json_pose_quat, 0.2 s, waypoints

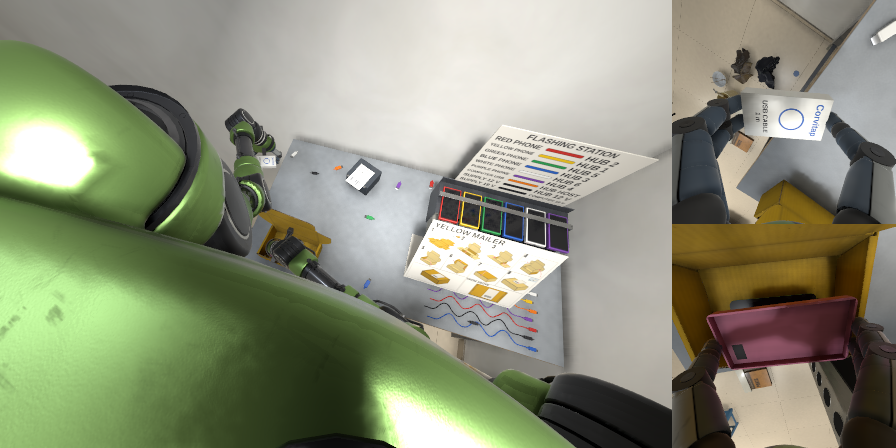R 184 302 908, 12 -1 -99, 14 -99 3, 126, tips 0 -78 143, 12 77 145, -12 77 144. L 471 614 944, -9 21 -97, 62 -75 -22, 84, tips 0 52 145, 12 -49 147, -12 -48 146. Base. Head 30 69. Camera 81 32 1815, 31 18 -93, 50 -86 0
{"right": {"position": [0.184, 0.302, 0.908], "rotation": [0.011, 0.995, 0.071, 0.061], "gripper": 0.126, "thumb": [0.000, -0.078, 0.143], "index": [0.012, 0.077, 0.145], "middle": [-0.012, 0.077, 0.144]}, "left": {"position": [0.471, 0.614, 0.944], "rotation": [0.115, -0.936, -0.333, 0.008], "gripper": 0.084, "thumb": [0.000, 0.052, 0.145], "index": [0.012, -0.049, 0.147], "middle": [-0.012, -0.048, 0.146]}, "base": [0.000, 0.000, 0.000], "head": [0.527, 1.199]}

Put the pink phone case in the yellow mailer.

{"right": {"position": [0.187, 0.315, 0.864], "rotation": [0.007, 0.995, 0.072, 0.061], "gripper": 0.124, "thumb": [0.000, -0.065, 0.148], "index": [0.012, 0.066, 0.149], "middle": [-0.012, 0.064, 0.149]}, "left": {"gripper": 0.069, "thumb": [0.000, 0.035, 0.145], "index": [0.012, -0.035, 0.147], "middle": [-0.012, -0.033, 0.146]}, "head": [0.525, 1.198]}
